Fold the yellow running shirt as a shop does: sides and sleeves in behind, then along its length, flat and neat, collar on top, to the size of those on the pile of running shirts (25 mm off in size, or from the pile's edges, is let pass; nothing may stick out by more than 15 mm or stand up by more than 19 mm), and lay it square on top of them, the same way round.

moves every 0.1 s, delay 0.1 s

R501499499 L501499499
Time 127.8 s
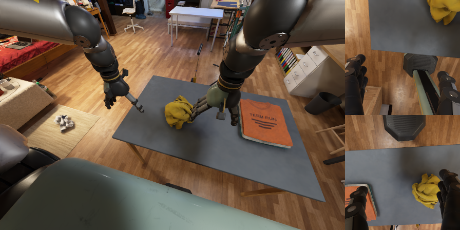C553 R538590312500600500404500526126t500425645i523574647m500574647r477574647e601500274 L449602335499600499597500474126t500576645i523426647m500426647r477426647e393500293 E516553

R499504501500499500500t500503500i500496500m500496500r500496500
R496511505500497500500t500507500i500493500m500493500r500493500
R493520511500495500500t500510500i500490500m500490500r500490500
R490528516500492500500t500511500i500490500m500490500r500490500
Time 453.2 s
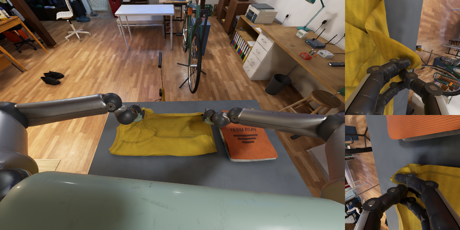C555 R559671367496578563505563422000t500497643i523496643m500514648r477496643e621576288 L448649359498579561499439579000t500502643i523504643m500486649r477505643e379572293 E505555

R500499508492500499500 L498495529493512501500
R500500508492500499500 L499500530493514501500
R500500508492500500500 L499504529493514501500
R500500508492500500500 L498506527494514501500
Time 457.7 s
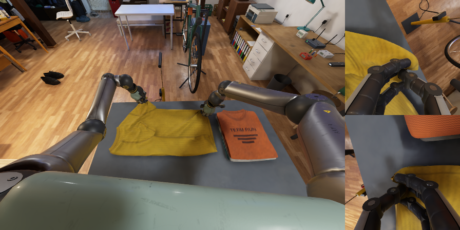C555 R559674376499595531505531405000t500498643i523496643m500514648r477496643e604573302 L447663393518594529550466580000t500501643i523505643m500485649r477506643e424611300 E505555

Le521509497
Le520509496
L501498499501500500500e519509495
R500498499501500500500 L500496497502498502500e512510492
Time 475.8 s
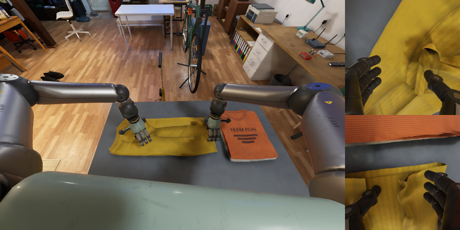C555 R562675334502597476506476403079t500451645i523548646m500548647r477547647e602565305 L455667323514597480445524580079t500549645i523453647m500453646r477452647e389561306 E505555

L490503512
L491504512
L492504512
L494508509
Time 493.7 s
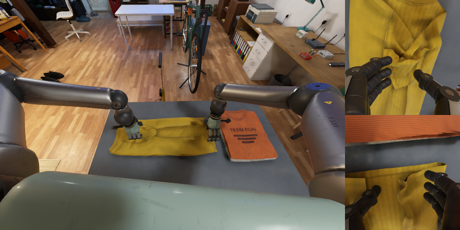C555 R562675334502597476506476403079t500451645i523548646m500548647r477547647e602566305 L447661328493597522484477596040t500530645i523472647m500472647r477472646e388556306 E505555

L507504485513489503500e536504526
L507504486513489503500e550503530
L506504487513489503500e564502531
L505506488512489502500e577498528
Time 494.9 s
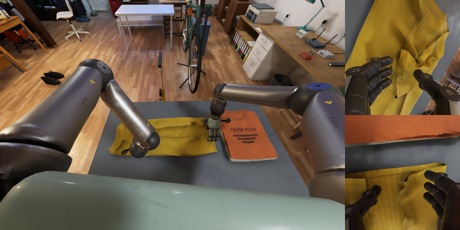C555 R561675334502597476506476403079t500451645i523548646m500548647r477547647e602565305 L452672318475584549462445575040t500530645i523472647m500472647r477472646e441561325 E505555

L501503499t500497500i500504500m500503500r500503500
L502507500t500495500i500506500m500505500r500505500
L503509500
L502508500t500495500i500505500m500505500r500505500
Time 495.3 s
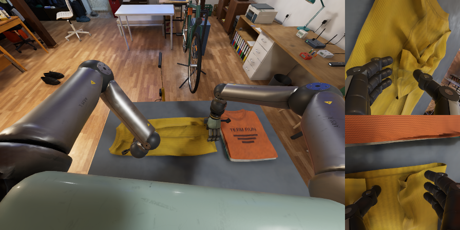C555 R561675334502597476506476403079t500451645i523548646m500548647r477547647e602566305 L452674318475584548462446575034t500527645i523476647m500475647r477475646e441563325 E505555

L500506502t500499500i500501500m500501500r500500501
L498504505t500496499i500503499m500502500r500502500
L497503506t500499500i500501500
L496501507t500498500i500502500
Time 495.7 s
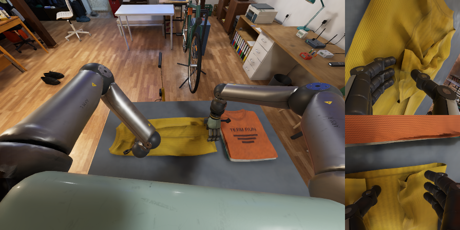C555 R561675334502597476506476403079t500451645i523548646m500548647r477547647e602566305 L452677320475584548462446575028t500524645i523479647m500478647r477477647e438564325 E505555

L495500508t500494498i500504499m500503499r500504499
L495499507t500489496i500507498m500506498r500506498
L496499507t500488496i500507498m500507498r500507498
L496499507t500492498m500505499e485497499
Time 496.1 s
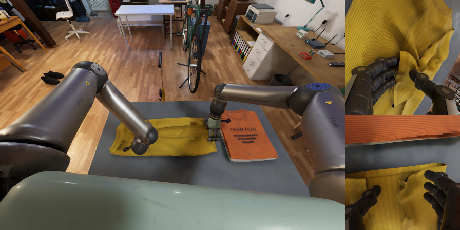C555 R561675334502597476506476403079t500451645i523548646m500548647r477547647e602566305 L451678323475584548462446575021t500519643i523483646m500480646r477481646e435562325 E505555

L497499504t500497500i500502500m500502500r500502500
Lt500501502m500500501
Lt500503502i500499501r500500501
Lt500504502
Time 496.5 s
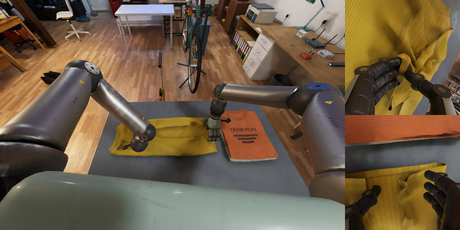C555 R561675334502597476506476403079t500451645i523548646m500548647r477547647e602565305 L450677325475584548462446575011t500513643i523487645m500484645r477485645e432561324 E505555

Lr500500501
hold
Lt500502501r500499501
hold
Lt500496499i500502500m500502500r500502500
Lt500491497i500505499m500505499r500506498
Lt500487495i500507498m500507498r500507497
Li500507498m500506498r500507498
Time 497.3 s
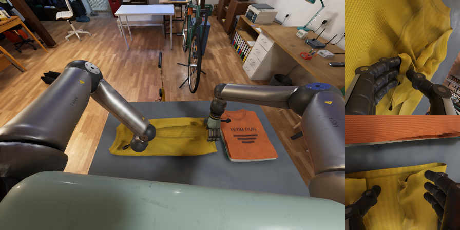C555 R561675334502597476506476403079t500451645i523548646m500548647r477547647e602565305 L450677325475584548462446575010t500514643i523488646m500486646r477486646e431561325 E505555

Lt500492497m500505499r500505499
Li500504499
Lt500495498m500505499r500503499
Li500502500r500502500
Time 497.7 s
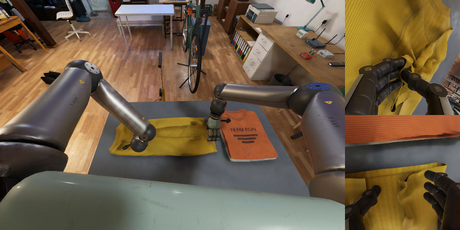C555 R561675334502597476506476403079t500451645i523548646m500548647r477547647e602565305 L450677325475584548462446575000t500506641i523495644m500489645r477493644e431561325 E505555

Li500502500m500506499r500502500
Lt500495498
hold
L500496500499500501500t500494498i500501500m500507498r500501500
L499490501498500502500i500501500r500502500
L499484502495499503500
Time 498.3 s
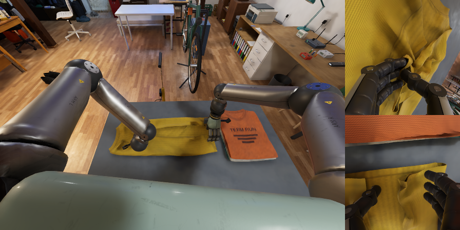C555 R561675334502597476506476403079t500451645i523548646m500548647r477547647e602565305 L450676325475584548462446575000t500505641i523497644m500489646r477495644e432561325 E505555

L499478504493499505500t500494498i500502500
L499474506492499505500m500508497
L498474507492499505500t500493497m500509497r500501499
L498476509492500505500i500502500r500502500
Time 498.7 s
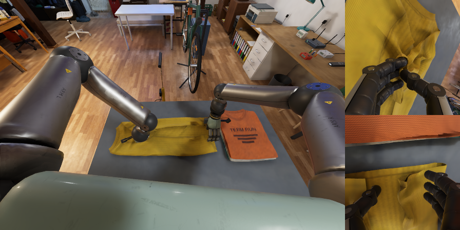C555 R561675334502597476506476403079t500451645i523548646m500548647r477547647e602565305 L449667328469587538465452580000t500504641i523498644m500489646r477497644e429551325 E505555

L499477512492502505500
L498478515493504505500m500510497r500501500
L497479517494506504500t500493497
L497481517495506504500
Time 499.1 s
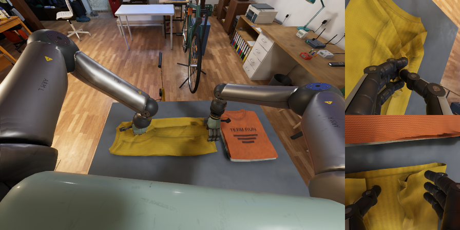C555 R561675334502597476506476403079t500451645i523548646m500548647r477547647e602565305 L448657334464588530472459587000t500504641i523500644m500488647r477498644e426542323 E505555

L498481518495505504500r500501500e499483497
L498482518494505503500i500501500m500511496e500485497
L498483519494505503500t500493497
L498485520494505502500
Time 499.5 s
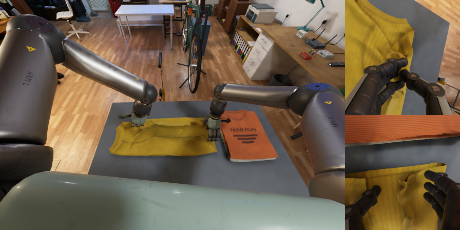C555 R561676334502597476506476403079t500451645i523548646m500548647r477547647e602566305 L447650342462589525481466592000t500504642i523500644m500488647r477499644e424534322 E505555

L498486521494505501500t500492497
L498486522495505501500i500501500m500512496r500501500
L498486522495505501500t500492496
L498488519495505501500
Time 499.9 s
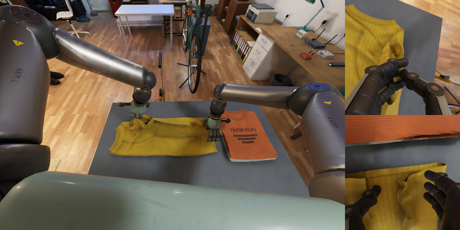C555 R561676333502597476506476403079t500451645i523548646m500548647r477547647e602566305 L446643353462590519490475596000t500503642i523501644m500488648r477500644e423530320 E505555

L499491515496504500500t500492496i500501500r500501500
L500494508
hold
L499499499m500513496
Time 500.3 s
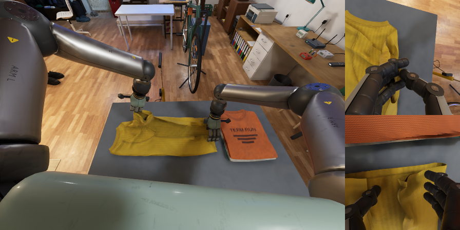C555 R561676333502597476506476403079t500451645i523548646m500548647r477547647e602566305 L446641357462591517494479598000t500503642i523502644m500488648r477500644e422528320 E505555

hold
Lr500501500
R500499499 Lt500491496i500501500m500513495
hold
L499500499m500514495
Li500501499
Lt500491495r500501499
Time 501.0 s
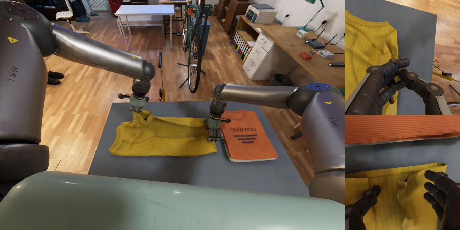C555 R561676333502597476506476403079t500451645i523548646m500548647r477547647e602566305 L445641357462591517494479598000t500503643i523503644m500488648r477501644e422529320 E505555

hold
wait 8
L501495505498502501500
L503491512497504501500
L504489515497504500500
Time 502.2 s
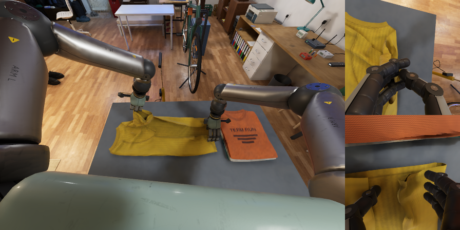C555 R562676333502597476506476403079t500451645i523548646m500548647r477547647e602566305 L446639360462591516497481598000t500503643i523504643m500488648r477502643e424528320 E505555

L503490514496505500500
L502491515497505500500
L502494516498505499500
L502497516499506499500e509499501
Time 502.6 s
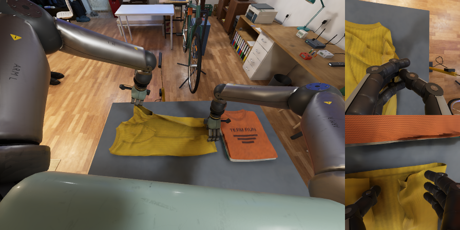C555 R561676333502597476506476403079t500451645i523548646m500548647r477547647e602566305 L447636367464592514504486599000t500503642i523504643m500488649r477502643e426527320 E505555

L502500516500507499500e509501502
L503500517501507499500
L502501515500506499500
L501500509
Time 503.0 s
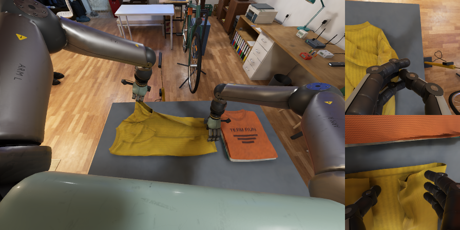C555 R561675333502597476506476403079t500451645i523548646m500548647r477547647e602566305 L448636375467593517513486598000t500503642i523504643m500488649r477502643e428527321 E505555

L500499502501501500500
hold
L500499498
L500499498500500500500
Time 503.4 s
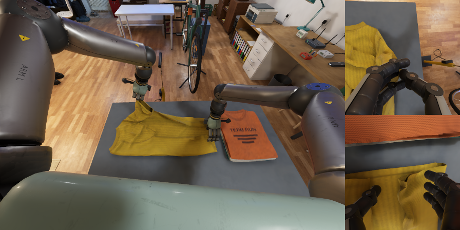C555 R561675333502597476506476403079t500451645i523548646m500548647r477547647e602566305 L448636376467592518514486598000t500502642i523504643m500488649r477502643e428527321 E505555

hold
hold
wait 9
L499499494500498500500
L497498487501496500500
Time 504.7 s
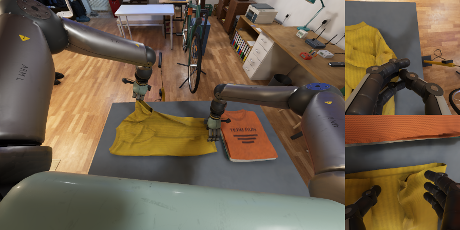C555 R561675333502597476506476403079t500451645i523548646m500548647r477547647e602566305 L448637375466593518513486598000t500502642i523504643m500488649r477502643e428527320 E505555

L496497480502494499500
L495497475502492499500
L495500474502491499500
L495504474503492499500
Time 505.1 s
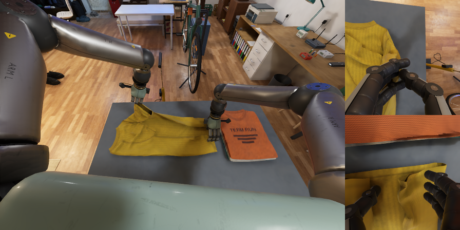C555 R561675333502597476506476403079t500451645i523548646m500548647r477547647e602566305 L447636367466592517504483598000t500503642i523504643m500488649r477502643e424526319 E505555

L497509475504492499500
L498512476504492499500
L498514476504493499500
L498514477504493499500e500508502
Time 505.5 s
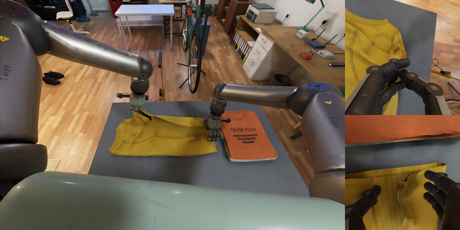C555 R561675333502597476506476403079t500451645i523548646m500548647r477547647e602566305 L446640356465592519492477597000t500502642i523504643m500488649r477502643e420528319 E505555

L498515478504494499500e501508502
L499516478505495498500
L500517479505496498500
L500517480505496498500
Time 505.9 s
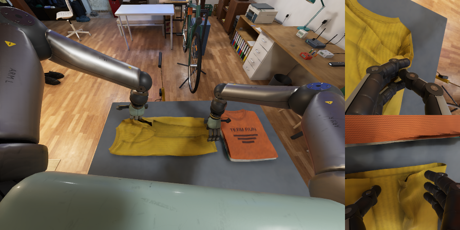C555 R561675333502597476506476403079t500451645i523548646m500548647r477547647e602565305 L445647347465591522483471594000t500502642i523504643m500488649r477502643e418531319 E505555

L500518480505497497500
L500517480505497497500
L499518479505497497500
L500518480505498497500
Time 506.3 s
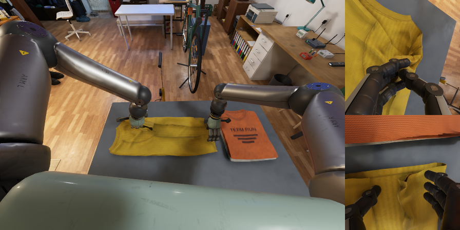C555 R562675334502597476506476403079t500451645i523548646m500548647r477547647e602565305 L446655339467591527477464590000t500502642i523504643m500488649r477502643e418536320 E505555

L500517480505499496500
L501517479506500496500
L501518479506500496500
L501518479506501497500
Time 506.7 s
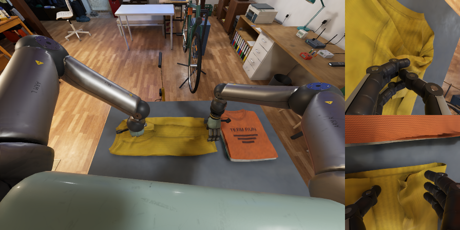C555 R562675334502597476506476403079t500451645i523548646m500548647r477547647e602565305 L446663330472590534473458587000t500502642i523504643m500488649r477502643e418544322 E505555

L500517479506501497500e499529500
L500516478506502496500e495530498
L500516478506502496500
L500515478505502496500
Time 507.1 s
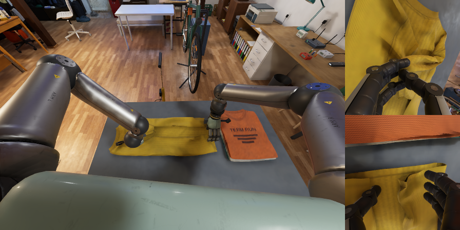C555 R561675334502597476506476403079t500451645i523548646m500548647r477547647e602566305 L446671321477587543473452583000t500502642i523504643m500488649r477502643e418556322 E505555

L500512482504502497500
L501508487503502498500
L501504492502501499500
hold
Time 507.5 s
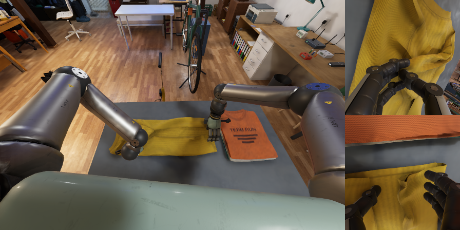C555 R561675334502597476506476403079t500451645i523548646m500548647r477547647e602566305 L447676315482586548473449581000t500502642i523504643m500488649r477502643e421565322 E505555

hold
hold
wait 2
L502496501498500500500
L505493503497500500500
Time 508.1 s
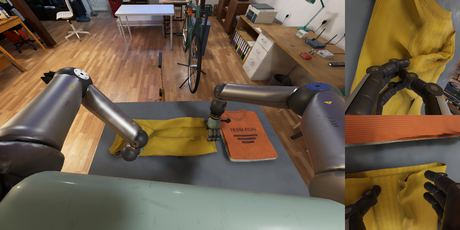C555 R561675334502597476506476403079t500451645i523548646m500548647r477547647e602566305 L447676315482586548473449581000t500502642i523504643m500488649r477502643e422566322 E505555

L507492504496500500500
L508494503496500500500
L509497502497500499500
L509501500
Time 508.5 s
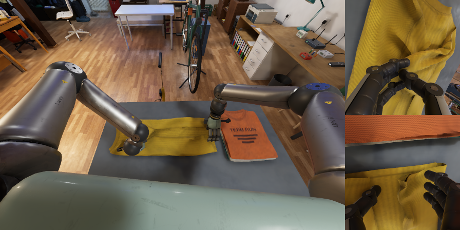C555 R562675334502597476506476403079t500451645i523548646m500548647r477547647e602566305 L450673317482588543473453584000t500502642i523504643m500488649r477502643e420561322 E505555

L508505498500500499500
L507506497500500498500e499508498
L504503497e496506497
Le497503498
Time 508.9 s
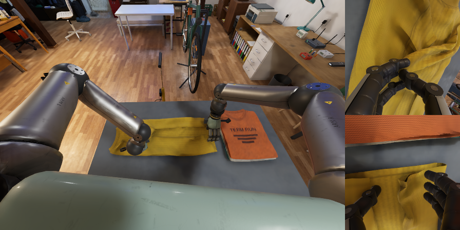C555 R561675334502597476506476403079t500451645i523548646m500548647r477547647e602565305 L453675316484589542472455584000t500502642i523504643m500488649r477502643e420563322 E505555

hold
hold
hold
hold
hold
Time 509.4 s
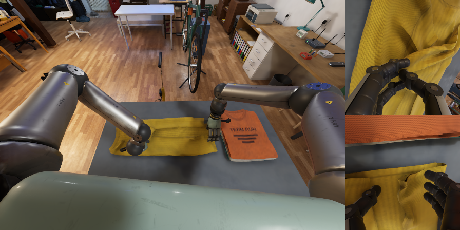C555 R562675334502597476506476403079t500451645i523548646m500548647r477547647e602565305 L453675316484589542472455585000t500502642i523503643m500488649r477502643e420563322 E505555

Lt500494497i500498501m500512495r500498501
Lt500505500i500488503m500503497r500489503
Lt500518503i500477504m500493498r500480504
Lt500522503i500480502m500489498r500477503
Lt500522502i500482501m500488499
Lt500512501m500493500
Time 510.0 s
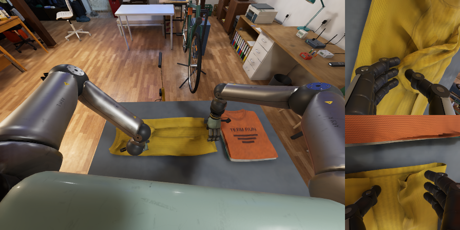C555 R562675334502597476506476403079t500451645i523548646m500548647r477547647e602565305 L453675316484589542472455585017t500517644i523485646m500482647r477483647e420563322 E505555

hold
Lt500501500
hold
hold
L502497494t500504500i500496500m500496500r500496500
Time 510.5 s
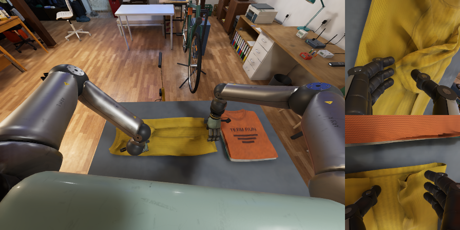C555 R561675334502597476506476403079t500451645i523548646m500548647r477547647e602565305 L453675316484589542472455585030t500525645i523477646m500477647r477477647e420563322 E505555

L503494490t500506500i500494500m500494500r500494500
L504488492497502499500
L506483495493504498500
L506480500490506497500e461479489
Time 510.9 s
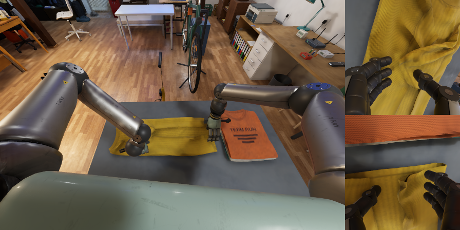C555 R561675334501597476506476403079t500451645i523548646m500548647r477547647e602565305 L454672314486591540473458587039t500529645i523472646m500472647r477472647e420562322 E505555

L507478504488508497500e453483484
L509479508488509497500
L512482510489510497500
L514485512490511498500
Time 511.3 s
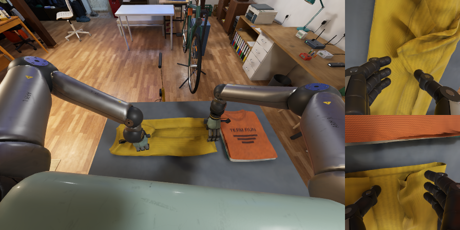C555 R562676334502597476506476403079t500451645i523548646m500548647r477547647e602566305 L459664316494597525482475595041t500530645i523471646m500471647r477471647e406554317 E505555

L516487514491513500500
L517489514492514500500
L518489514492513500500
L518488514492513500500
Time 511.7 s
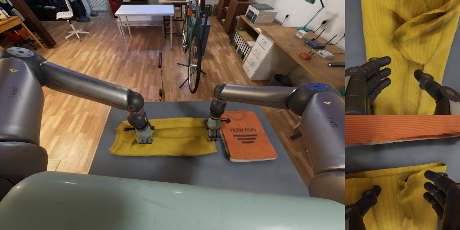C555 R561676334502597476506476403079t500451645i523548646m500548647r477547647e602566305 L466659322499599512501488599041t500531645i523471646m500471647r477471647e404549316 E505555

L517489514492513500500
L514491512494511500500
L510494508496507500500
L505496504498503500500
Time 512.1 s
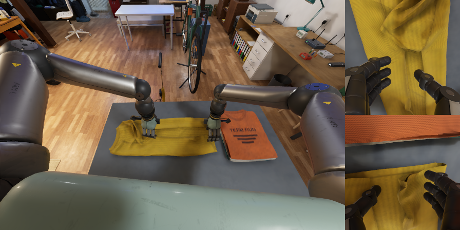C555 R561676333502597476506476403079t500451645i523548646m500548647r477547647e602566305 L473655328500600501520499598041t500531645i523471646m500471647r477471647e410545319 E505555

L501498500499501500500
hold
hold
R500497498501504500500t500503500i500498500m500498500r500499500 L505500502500503500500t500498500i500501500m500502500r500502500
